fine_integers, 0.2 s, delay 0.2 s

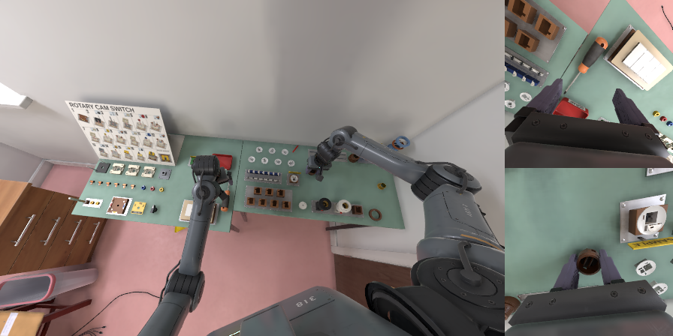R 413 -412 24, 0 0 -100, 41 91 0, 39. L 461 46 126, 0 0 -100, 0 100 0, 94. Base. Camera 215 -19 821, 37 -13 -92, -33 -94 0
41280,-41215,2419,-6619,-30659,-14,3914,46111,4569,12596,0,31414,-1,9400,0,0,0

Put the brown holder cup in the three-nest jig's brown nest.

41285,-41226,7750,-6554,-30691,-17,2915,46112,4567,12599,0,31414,-1,9400,-2,-6,-1
